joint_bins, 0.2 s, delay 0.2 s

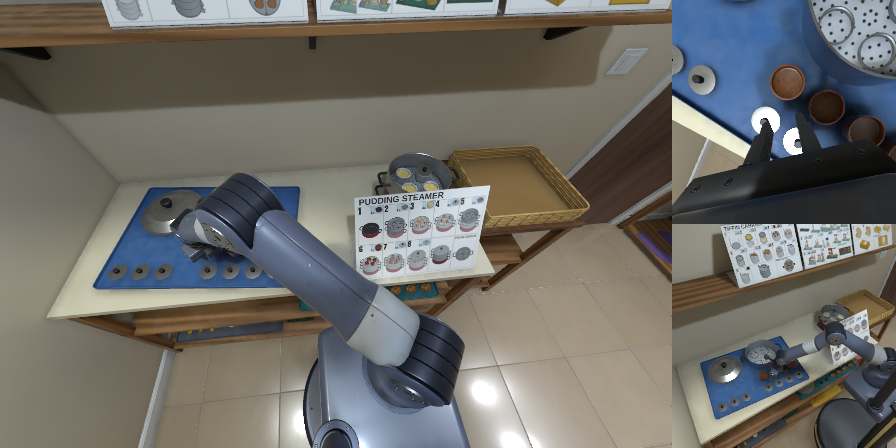R joints -54 67 58 -5 39 14, 452 516 872, 22 20 -96, 69 -73 0, 34. Torso joints 577. Base. Head -6 54. Camera 13 148 1592, 58 -6 -81, -10 -99 0

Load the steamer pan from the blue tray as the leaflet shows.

127 130 124 129 129 126 80 128 128 128 128 128 128
